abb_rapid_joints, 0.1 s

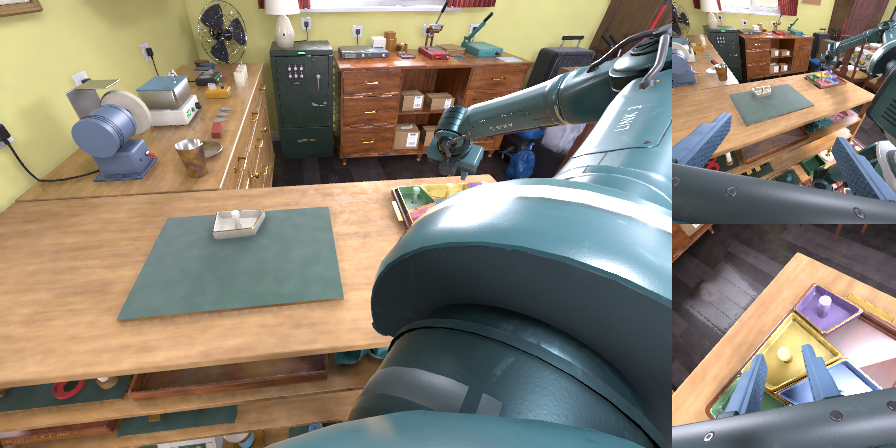R joints 31 111 -66 88 -115 50 91, 249 -781 106, 3 -63 -78, -100 -5 -1, 39. L joints 21 59 24 111 -47 90 -43, 356 287 364, 19 -94 -28, -98 -16 -13, 110. Torso joints 394. Base. Head -52 40. Camera 81 -67 491, 47 -61 -64, -79 -61 0
T_ROB_R: MoveAbsJ [31.5,110.5,-65.7,87.9,-115.3,50.3,91.3], vmax, fine, tool0;
T_ROB_R: g_MoveTo 38.9;
T_ROB_L: MoveAbsJ [21.5,59.0,23.5,110.9,-47.5,89.8,-42.9], vmax, fine, tool0;
T_ROB_L: g_MoveTo 110.0;
Set_torso [393.6];
Set_base [0.0,0.0,0.0];
Set_head [-52.4,39.9];

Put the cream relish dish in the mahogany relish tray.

T_ROB_R: MoveAbsJ [31.2,107.5,-59.6,93.2,-118.9,59.0,96.3], vmax, fine, tool0;
T_ROB_R: g_MoveTo 41.9;
Set_head [-52.3,39.9];
